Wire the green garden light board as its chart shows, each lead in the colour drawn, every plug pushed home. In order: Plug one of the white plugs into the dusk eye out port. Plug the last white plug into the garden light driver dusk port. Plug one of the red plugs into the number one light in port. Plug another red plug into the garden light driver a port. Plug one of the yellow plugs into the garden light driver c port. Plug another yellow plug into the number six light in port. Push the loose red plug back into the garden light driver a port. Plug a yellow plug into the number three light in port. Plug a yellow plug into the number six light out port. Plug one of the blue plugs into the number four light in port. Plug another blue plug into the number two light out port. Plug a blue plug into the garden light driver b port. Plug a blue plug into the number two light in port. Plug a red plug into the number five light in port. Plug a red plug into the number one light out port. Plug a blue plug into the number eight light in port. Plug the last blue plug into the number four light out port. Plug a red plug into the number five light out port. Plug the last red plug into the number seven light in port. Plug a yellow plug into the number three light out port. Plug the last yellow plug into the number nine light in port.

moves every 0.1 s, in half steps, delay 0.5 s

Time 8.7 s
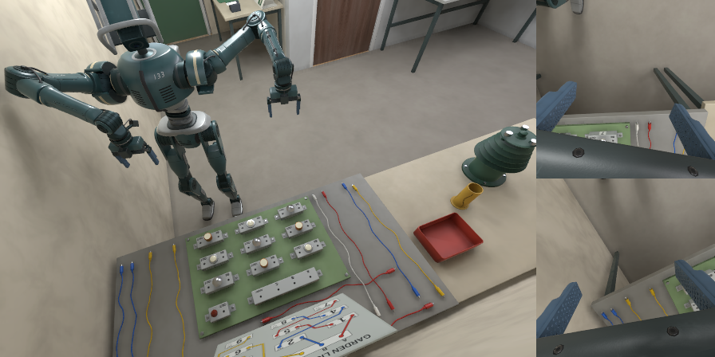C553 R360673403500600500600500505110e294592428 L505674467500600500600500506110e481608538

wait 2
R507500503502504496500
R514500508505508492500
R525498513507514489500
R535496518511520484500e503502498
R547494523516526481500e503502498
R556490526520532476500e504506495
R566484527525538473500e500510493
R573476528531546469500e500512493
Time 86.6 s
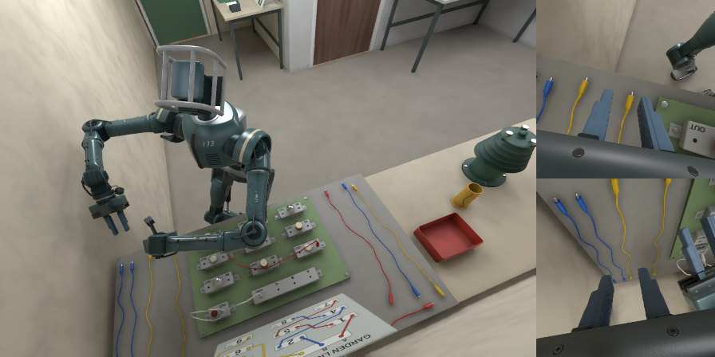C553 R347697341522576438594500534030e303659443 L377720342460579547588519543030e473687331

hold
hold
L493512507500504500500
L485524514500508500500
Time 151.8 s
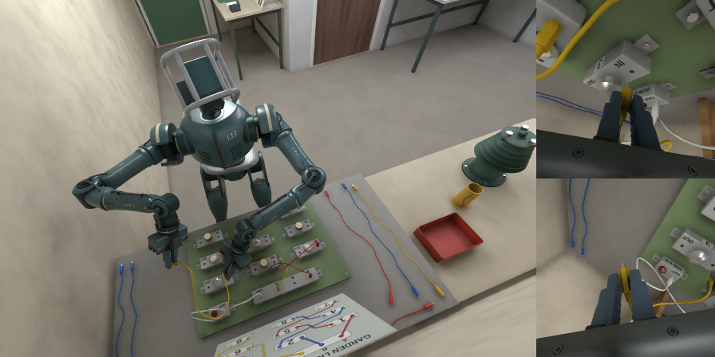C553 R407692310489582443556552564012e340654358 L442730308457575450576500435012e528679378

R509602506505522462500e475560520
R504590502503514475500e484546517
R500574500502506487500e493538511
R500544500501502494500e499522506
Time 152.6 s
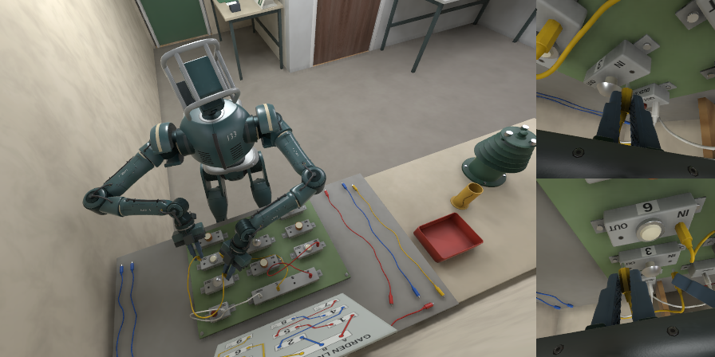C553 R415727324520579442594501534012e330676364 L442730308457575450576500435012e528679378

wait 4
R502512499493500497500 L501514497
R502524499487500494500 L501524494499500503500e497508499
R500526500 L500524496
R500518500 L499514498
R500512500 L501514502502500499500
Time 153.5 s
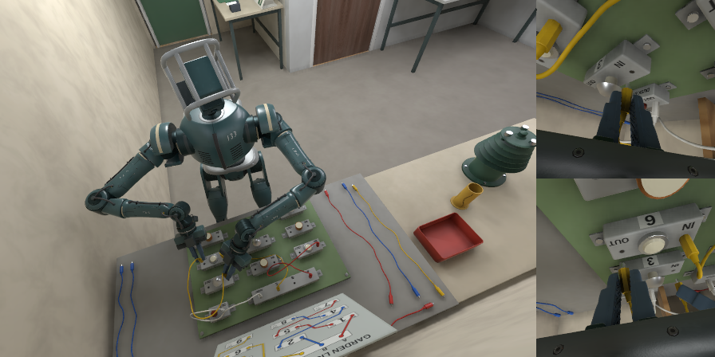C553 R415730324521579442594500533012e329679365 L442730308457575450576500435012e528679378

R500512500503500501500 L501514502
L501510502502500499500
R499506503
hold
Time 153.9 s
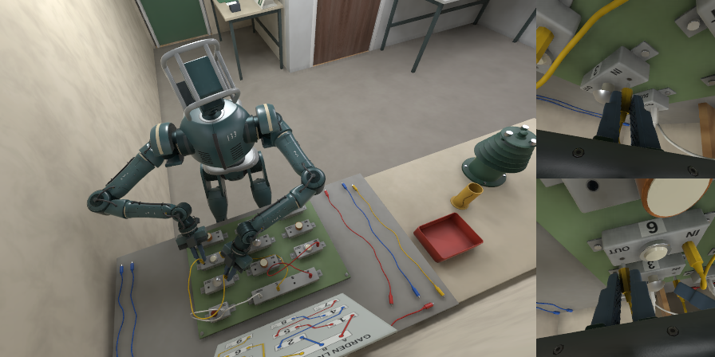C553 R415734324523575438594499533012e329682366 L442734307456575450576501435012e527681378

hold
R499512503 L501512502503500498500
R498518504506500501500 L502518503505500497500
R499522506 L502524503
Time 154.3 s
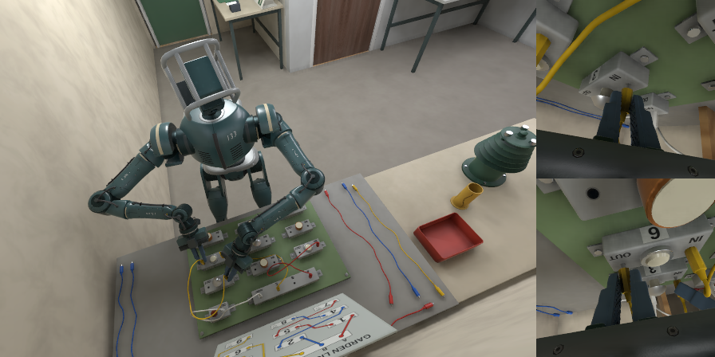C553 R415736324523575438594499533012e329683366 L442735307456575450576501435012e527681378

R499526506508500502500 L502528503507500496500
R499526506
L503526505
hold
R499516506507500503500
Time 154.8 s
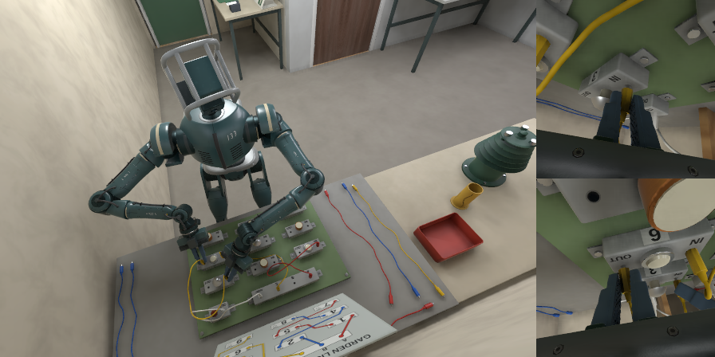C553 R415736324523575438594499533012e329684366 L442736307456575451576501435012e527682378

hold
hold
R499506503503500501500 L501508502502500499500
R501498502499500498500 L500498500498500501500
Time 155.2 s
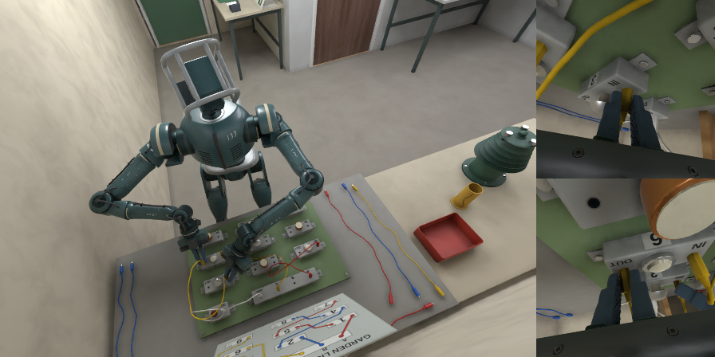C553 R415738323523575438594499533012e329684366 L442737307457576451576501435012e526682378

R501496502 L500496500
hold
hold
R501496502498500501510 L500496500498500501510
R501496502498500501509 L500496500498500501509
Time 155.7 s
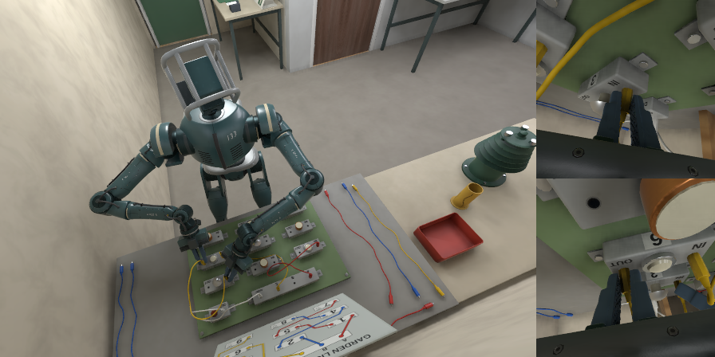C553 R415738324522575438594499533012e329684366 L442737307457575451576501435012e526682378

hold
hold
hold
hold
R496492505 L504490507
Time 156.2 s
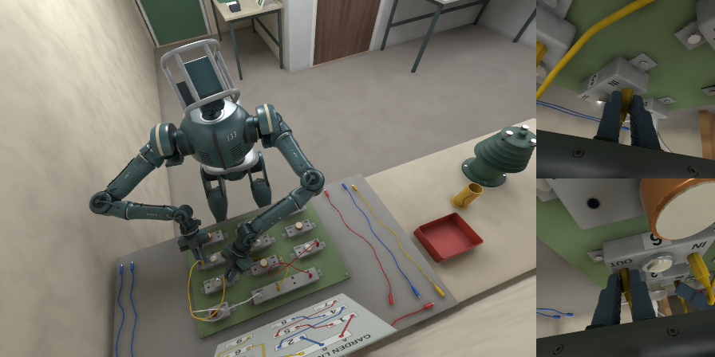C553 R415738324522575438594499533012e329684366 L442737307456575451576501435012e527682378

R495482510 L509482511
R493472516 L512472512
R493466519e489480505 L513466513
R493440519500498500500e489466505 L513440513
R495416519499494503509e488454503 L512416516504496502506
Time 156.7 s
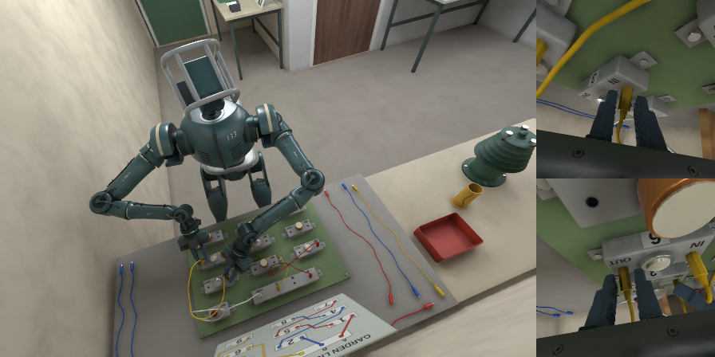C553 R416737324522575437594500533021e329684366 L442736307456575450576501435021e527682378

R494418518495476522500 L512406516519484516500
R494440513492454540500 L512416519535472530500e522468512
R495456508490442548500 L513430518545462538500e519476512
R494462509491440550500 L514440522549460538500
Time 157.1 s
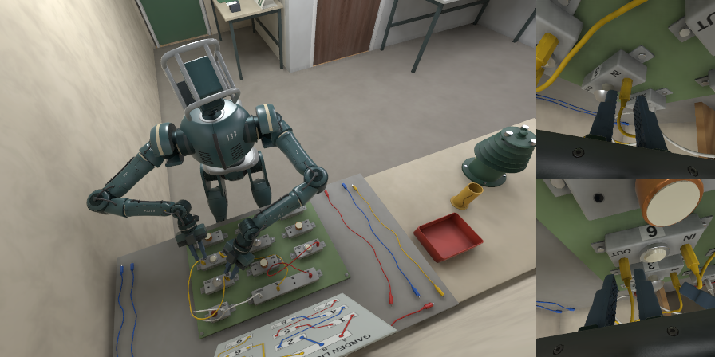C553 R414732327522575437594500533021e327682367 L445731310456575450576501435021e530680380

R495466510491440550500 L518450526551460537500
R494468509490438548500 L524454527552460534500
R494472509490438548500 L530462533554460530500
R491474508490438548500 L533464538555462527500
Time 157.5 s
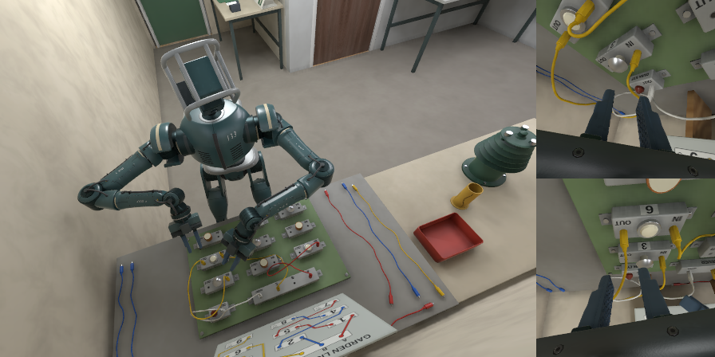C553 R413716330522576439586514549030e326672368 L447713313453576455581517444027e535672382

R494474509492438547500 L537466541547466523500
R492474510492436545500 L536470536539472518500
R492472510492434545500e498472508 L522482524525484510500
R489474509492434545500e496472509 L508494509
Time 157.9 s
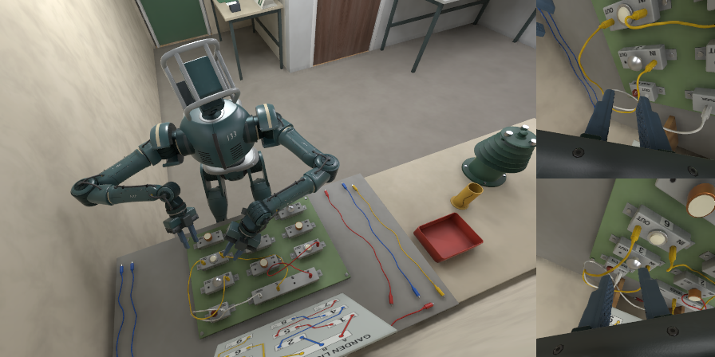C553 R412709332520580443548543577030e325664368 L451702318444576467583553482027e539670385

R489476509494434544500e498476508
R489476509493434542500e496480509 Le501492502
R489474509493434542500
R487474510495432541500
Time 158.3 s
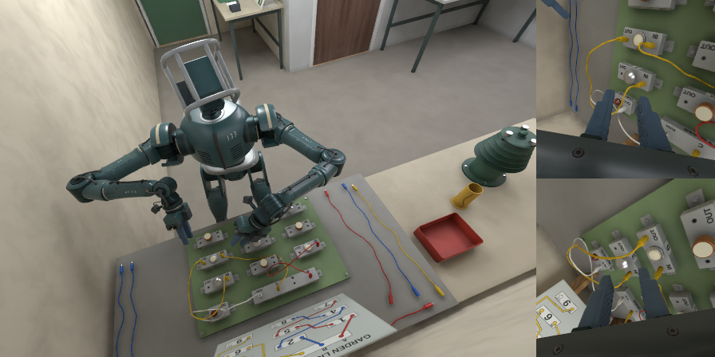C553 R410703334518583447494555583030e325659369 L458695326438575478571566523027e545669390

R486474511496432540500
R486472511495432538500
R485470514495432538500
R483468515495432538500
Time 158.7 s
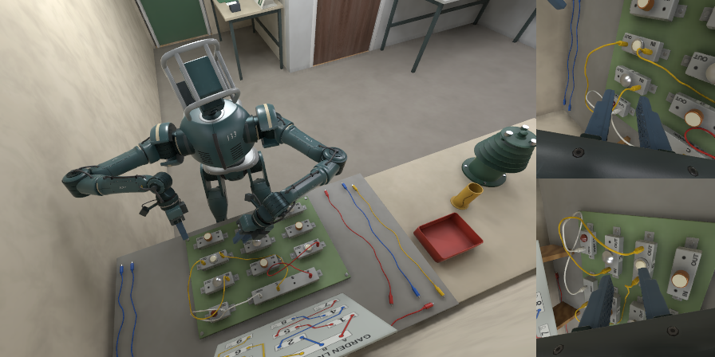C553 R408698336516586451441548565030e324654371 L459694328437575480570566527027e546668391

R482464516496434535500
R481464514497440530500e493484516
R487476510498460520500
hold
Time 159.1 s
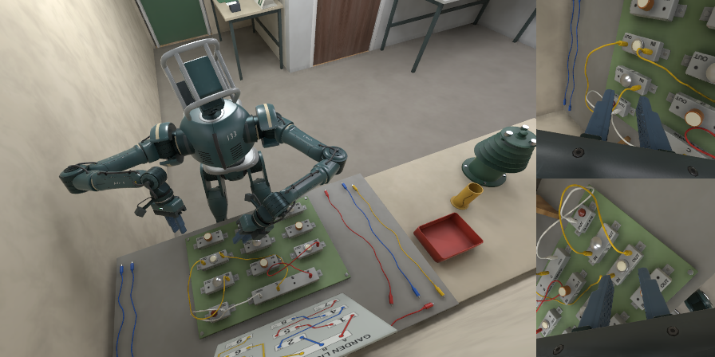C553 R405692338514588455407528525030e323651373 L459694328437575480570566527027e546668391

hold
hold
hold
B500500499
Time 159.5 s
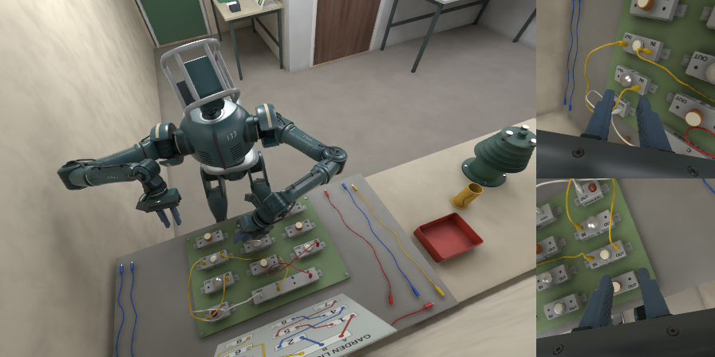C553 R402685342512590459402504479030e322649375 L459694328437575480570566527027e546668391

B501499490
B501497473
R499500498 B502495455
B503493442
B504492435
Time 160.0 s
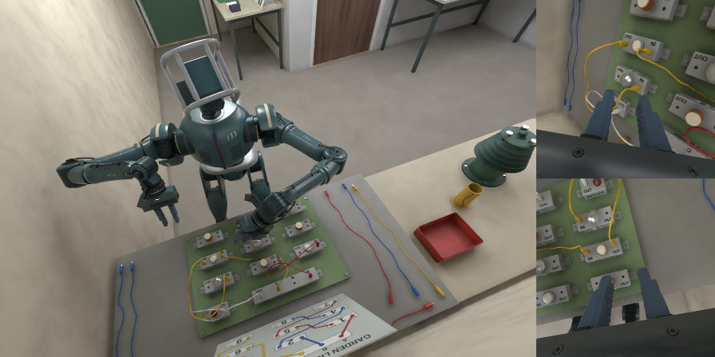C553 R401683342512591459404500472030e321648376 L459694328437575480570566527027e546668391

L500500500 B503492435
B503493443
B502495456
B501497474
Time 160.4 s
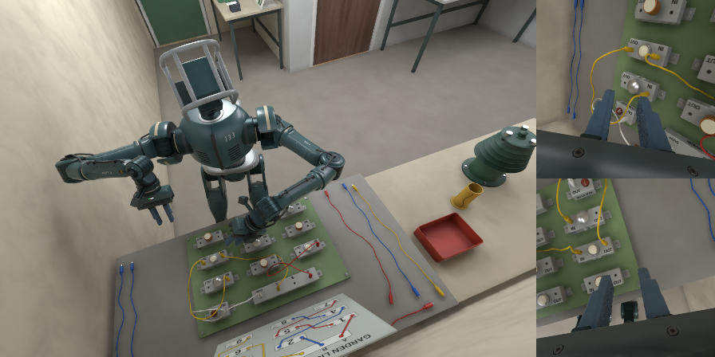C553 R393683344509591459402500479030e316648383 L450694325435575485572566522027e541668383

B501499489
B502499491
B504497481
B506495467
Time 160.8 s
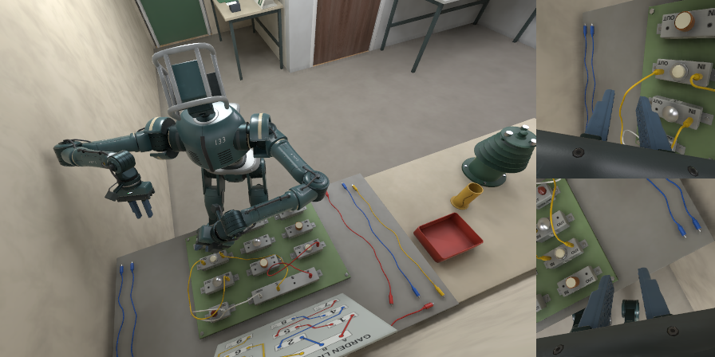C553 R372684351501591458400500497030e303648403 L424694322434575497575566509027e524668362

B508493455
B509491445
B510490436
B512489429
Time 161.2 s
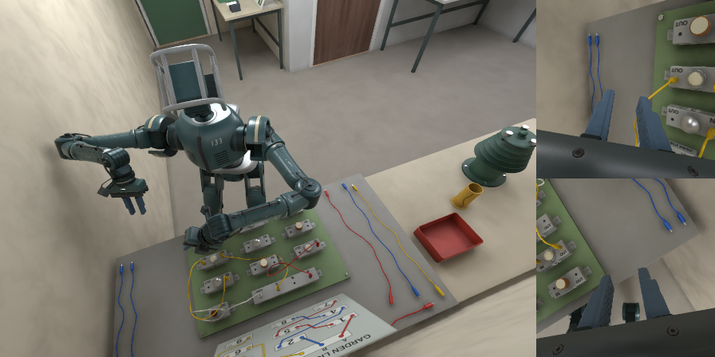C553 R366683353499591458400500502030e300648410 L417694322434575500575566505027e519668357

B513488424
B513488421
B513487419
B513487419
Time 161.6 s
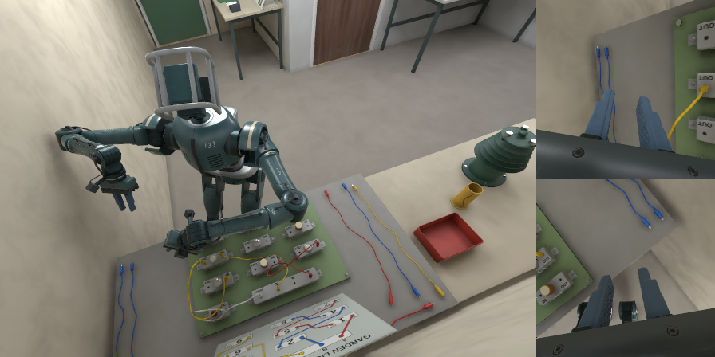C553 R352683359494591458401500514030e294648422 L399694322434575508575566495027e505668344

B513487420
B512489425
B512490431
B510491438
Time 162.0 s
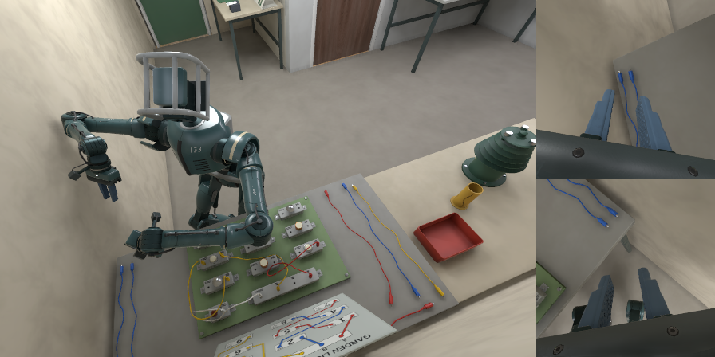C553 R333683370486591460405500533030e286648447 L372694325437575520573566482027e475668325

B509491447
B507493457
B506495469
B503498481
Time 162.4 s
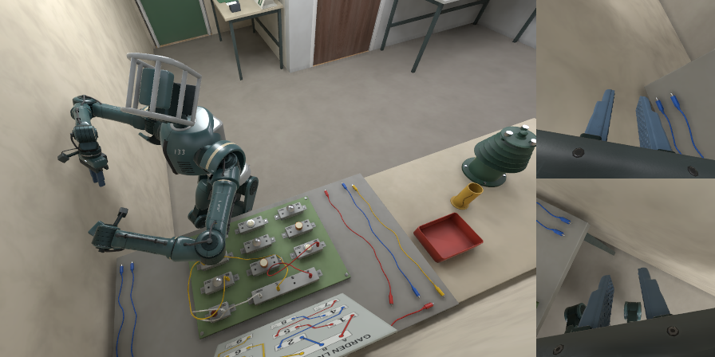C553 R310684392477591465417500556030e285648475 L336694339444575536566566463027e441668313

B501499492
hold
hold
hold
